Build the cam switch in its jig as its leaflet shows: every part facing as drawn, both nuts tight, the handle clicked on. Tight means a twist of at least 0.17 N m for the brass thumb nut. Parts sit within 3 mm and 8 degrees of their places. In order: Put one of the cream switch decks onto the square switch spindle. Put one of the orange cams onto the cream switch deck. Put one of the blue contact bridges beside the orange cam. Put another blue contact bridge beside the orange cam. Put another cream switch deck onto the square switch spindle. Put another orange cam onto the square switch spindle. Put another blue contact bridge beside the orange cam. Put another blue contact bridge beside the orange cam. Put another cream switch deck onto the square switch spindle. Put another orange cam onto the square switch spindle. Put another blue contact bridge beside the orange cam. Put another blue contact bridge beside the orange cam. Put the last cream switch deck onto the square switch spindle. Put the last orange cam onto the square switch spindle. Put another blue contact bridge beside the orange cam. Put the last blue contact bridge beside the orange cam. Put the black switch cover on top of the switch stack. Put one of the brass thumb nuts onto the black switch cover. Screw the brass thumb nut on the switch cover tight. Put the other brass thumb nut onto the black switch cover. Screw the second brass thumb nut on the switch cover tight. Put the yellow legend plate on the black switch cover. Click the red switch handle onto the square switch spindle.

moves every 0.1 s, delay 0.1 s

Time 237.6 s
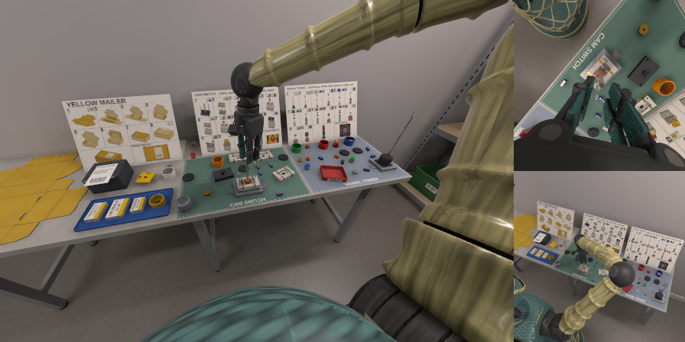C542 R490586370500600500436499577027e593484328

R529489517e525509494
R540501523e532516496
R547507527e535520497
R550508528e536523496
R551508529e534523495
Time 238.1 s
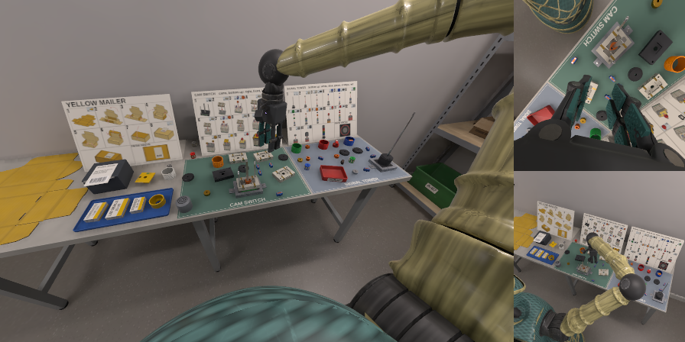C542 R510583381499600499436500577038e609490324

R551508529501500499500e532523494
R551508529e530523494
R551508529e527523495
R551508529e525522495
R551507529e523522495
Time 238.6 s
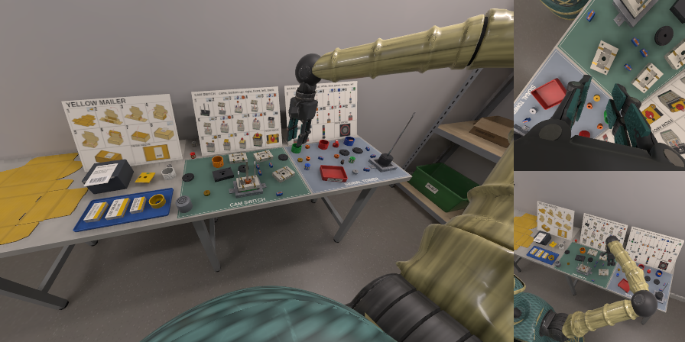C542 R539587397499600499436500577038e627504320

R550507529e520521495
R550508529e517520496
R550508529e515519497
R548507528e513517498
R541506524e509513500
